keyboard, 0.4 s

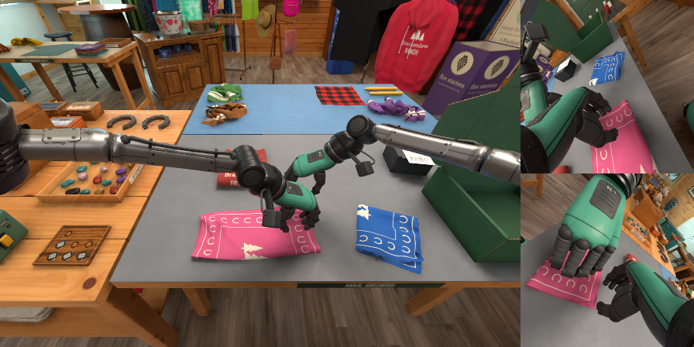R 116 440 407, -3 100 0, -100 -3 5, 34, tips 15 22 124, 21 71 125, 4 71 125, -12 72 122, -28 74 109. L 85 439 300, 1 100 0, -98 2 -21, 34, tips 15 -22 124, 21 -72 125, 4 -71 125, -12 -72 121, -27 -74 109. Base. Head 0 35. Camera 513, 0 67 74, 100 0 0

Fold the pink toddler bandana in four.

R> a8 f21 s9 q8 L> d29 f19 s9 e5 x1
